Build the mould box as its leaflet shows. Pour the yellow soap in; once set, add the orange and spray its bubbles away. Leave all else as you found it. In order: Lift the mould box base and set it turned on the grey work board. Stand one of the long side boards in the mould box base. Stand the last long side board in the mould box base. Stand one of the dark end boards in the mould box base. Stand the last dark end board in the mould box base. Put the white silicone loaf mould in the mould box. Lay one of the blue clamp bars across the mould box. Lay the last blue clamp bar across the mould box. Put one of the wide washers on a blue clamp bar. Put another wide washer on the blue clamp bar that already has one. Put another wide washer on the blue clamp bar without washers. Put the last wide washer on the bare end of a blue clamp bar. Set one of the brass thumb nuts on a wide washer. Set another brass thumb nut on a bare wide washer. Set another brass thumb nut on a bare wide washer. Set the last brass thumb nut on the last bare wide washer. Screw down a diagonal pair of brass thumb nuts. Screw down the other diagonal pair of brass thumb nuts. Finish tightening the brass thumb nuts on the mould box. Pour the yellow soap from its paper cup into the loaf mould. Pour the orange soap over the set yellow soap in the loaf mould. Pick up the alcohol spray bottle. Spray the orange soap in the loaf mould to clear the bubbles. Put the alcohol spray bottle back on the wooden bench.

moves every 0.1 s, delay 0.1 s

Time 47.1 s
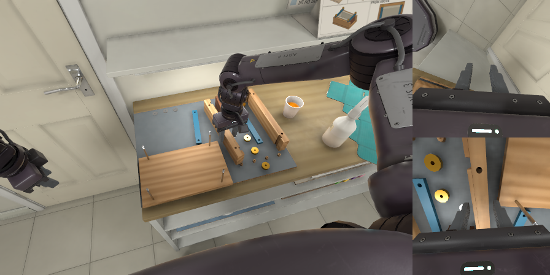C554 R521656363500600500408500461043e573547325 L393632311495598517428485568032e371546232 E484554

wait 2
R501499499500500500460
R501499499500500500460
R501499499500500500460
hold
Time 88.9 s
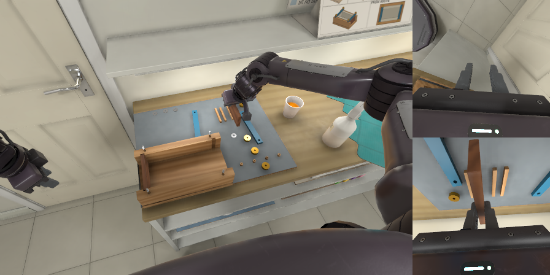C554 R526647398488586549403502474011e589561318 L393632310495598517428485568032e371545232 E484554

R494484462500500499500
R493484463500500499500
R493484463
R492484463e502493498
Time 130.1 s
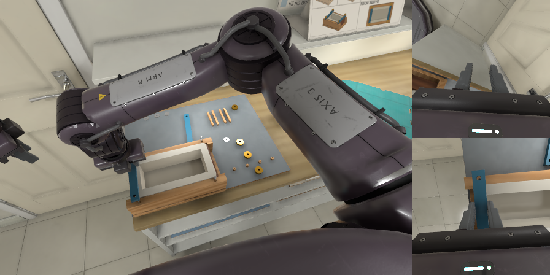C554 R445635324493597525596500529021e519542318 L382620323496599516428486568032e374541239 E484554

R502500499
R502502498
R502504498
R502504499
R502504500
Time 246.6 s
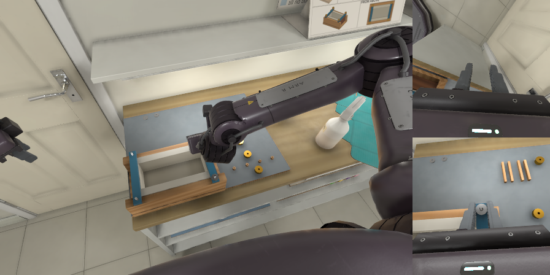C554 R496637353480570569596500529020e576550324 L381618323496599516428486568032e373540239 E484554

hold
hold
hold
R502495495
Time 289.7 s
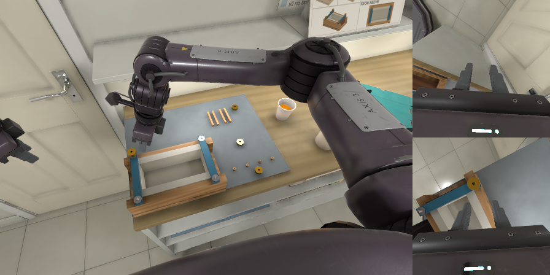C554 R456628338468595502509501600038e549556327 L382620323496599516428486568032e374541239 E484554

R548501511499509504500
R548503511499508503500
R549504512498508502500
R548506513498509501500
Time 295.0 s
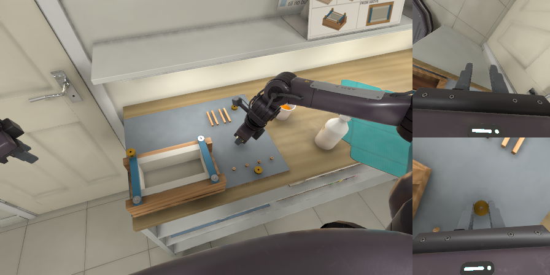C554 R532658363480597516564500577026e602567308 L381619323496599516428486568032e373541239 E484554

R500489499
R500494499
hold
hold
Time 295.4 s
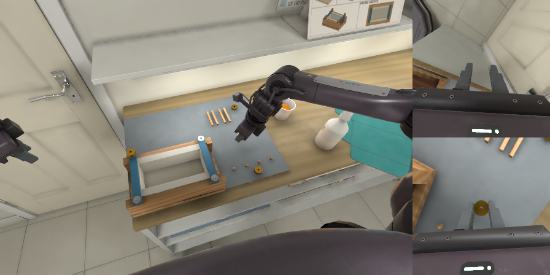C554 R532654363480597516564500577026e602565307 L381619323496599516428486568032e373541239 E484554

R498493494501496500500
R496486487501492499500
R492482477501488498500
R488482468501484498500
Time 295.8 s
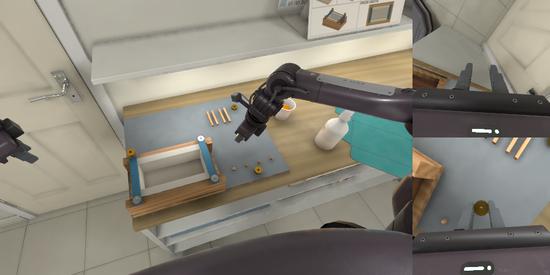C554 R531650359480597516558499582026e603564307 L381619323496599516428486568032e373541239 E484554

R485483462501482499500
R483484459500483499500
R482485458499483499500
R482485458499483500500
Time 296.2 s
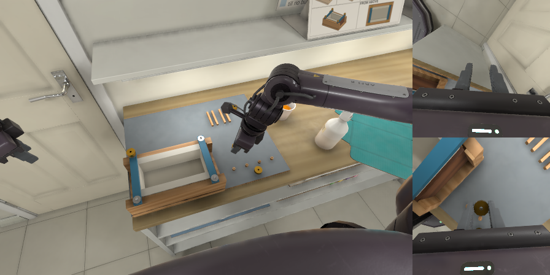C554 R524643342479597511534497594026e605562305 L381619323496599516428486568032e373541239 E484554

R482484458499484501500e495495505
R482484458499484501500
R484485463498486501500
R486487469498488501500
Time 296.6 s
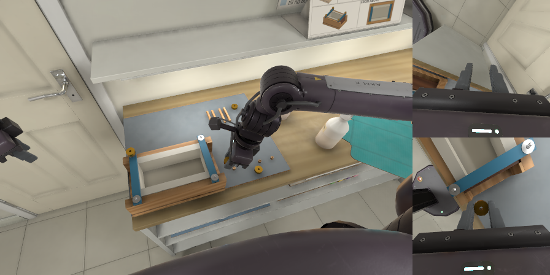C554 R516636324476597505510498599026e604559307 L381618323496599516428486568032e373541239 E484554

R490491477499491501500
R493494485499494501500
R497496492499497501500
hold
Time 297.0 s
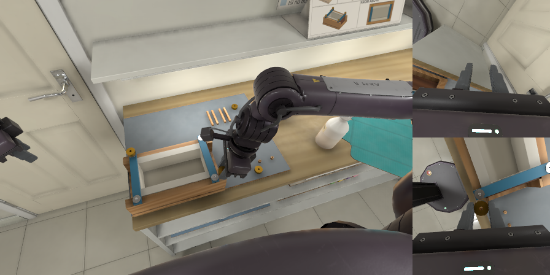C554 R511632316474597499498500600026e602559309 L381618323496599516428486568032e373541239 E484554

hold
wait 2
R500500499
R498501499
R496501499
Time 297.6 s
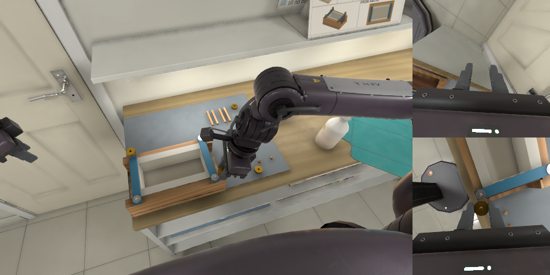C554 R511632316474597499498500600026e602559309 L381618323496599516428486568032e373541239 E484554

R495501499
R496501499
R496501499
R495501499
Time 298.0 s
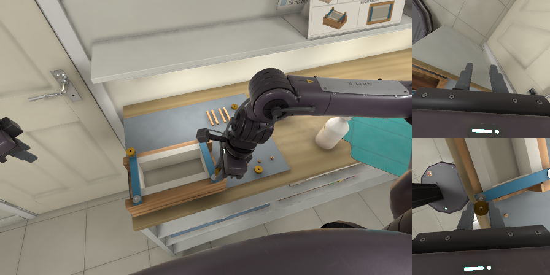C554 R509633316474597499498500600026e600559311 L381619323496599516428486568032e373540239 E484554

R495501499
R496502499
R497503499
R499503499
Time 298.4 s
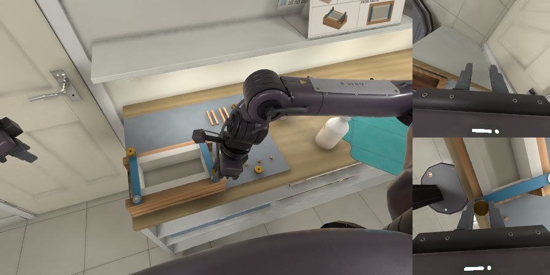C554 R507634316474597499498500600026e598560312 L381619323496599516428486568032e373541239 E484554

R500504499
R501505499
R501505499
R501504499
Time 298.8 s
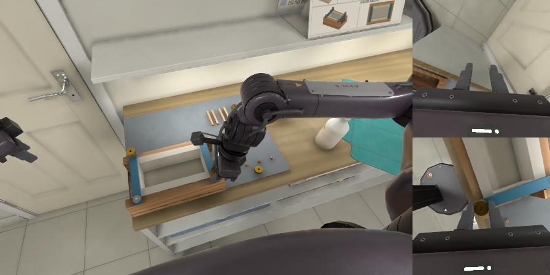C554 R506636315474597499498500600026e597561313 L381618323496599516428486568032e373540239 E484554

R501502499
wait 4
R501500500
hold
hold
R501501500500500500513
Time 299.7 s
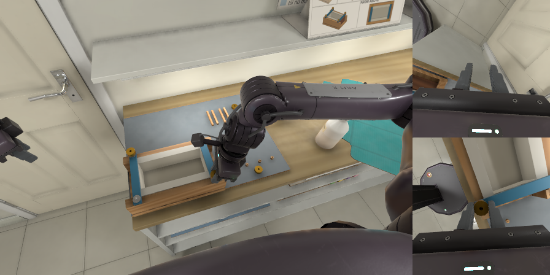C554 R506637316474597499498500600026e597562313 L381618323496599516428486568032e373541240 E484554

hold
hold
hold
hold
R501499498
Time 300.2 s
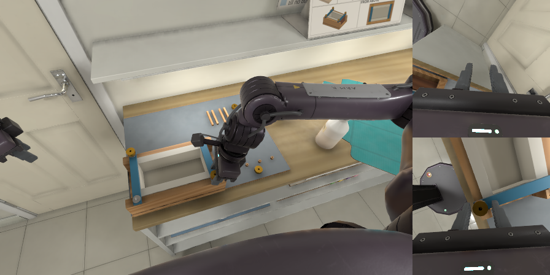C554 R506638316474597499498500600039e597562313 L381619323496599516428486568032e373540239 E484554

R503493498
R505484499
R507480500500499501500
R509482501500498501500
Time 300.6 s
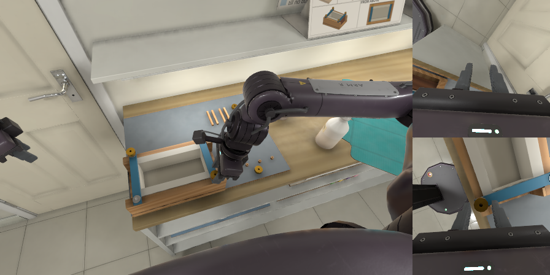C554 R508633316474597499497500600039e598561312 L381618323496599516428486568032e373541239 E484554

R514490503500494501500
R521501508499488502500
R529514513500484501500
R536526516502482498500
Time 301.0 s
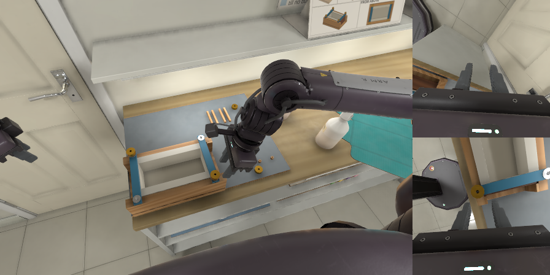C554 R515631319472596495484501599039e605558307 L381619323496599516428486568032e373541239 E484554

R540532517503481494500e508501492
R542532517505481491500e504500496
R542528517506483489500
R542524516506485488500
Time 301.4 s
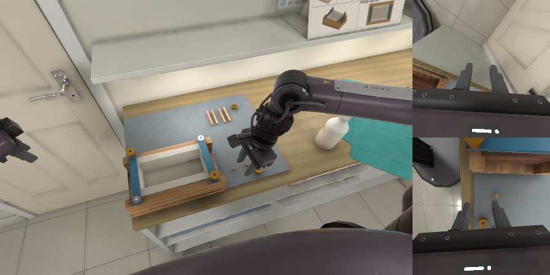C554 R532645326484598494457498590039e609559302 L381619323496599516428486568032e373541239 E484554

R536517514506488489500
R526510510504492491500
R515504506503495495500
R506501502501498498500
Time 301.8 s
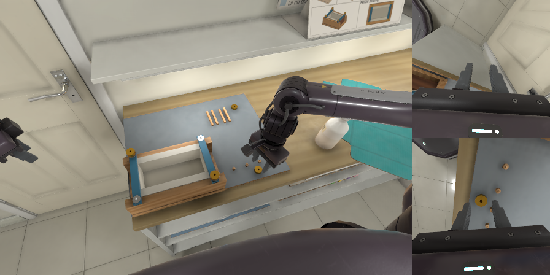C554 R546652332499600499443500582039e609560302 L381619323496599516428486568032e373541239 E484554

hold
hold
hold
hold
R500507499
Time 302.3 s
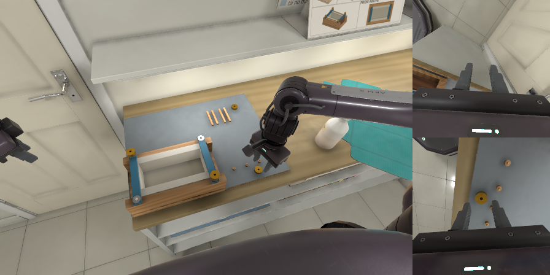C554 R547652332500600500443500582039e609560302 L381619323496599516428486568032e373541239 E484554

R500515499
R500519499
R500518499
R500515499501500500500
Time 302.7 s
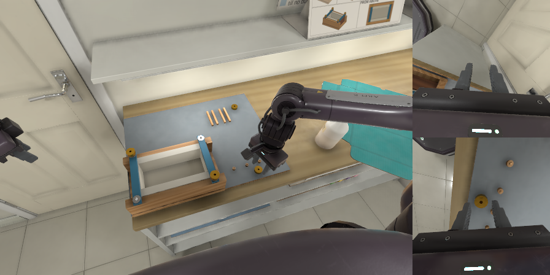C554 R546658333500600499443500582039e608562302 L381619323496599516428486568032e373541239 E484554

R501512498
R501507499
hold
R500499499
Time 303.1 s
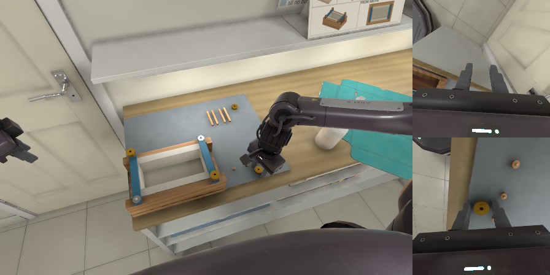C554 R547663332500600500443500582039e608564303 L381619323496599516428486568032e373541239 E484554

R500499499500500500496
hold
hold
R500499499500500500496
R500499499500500500496
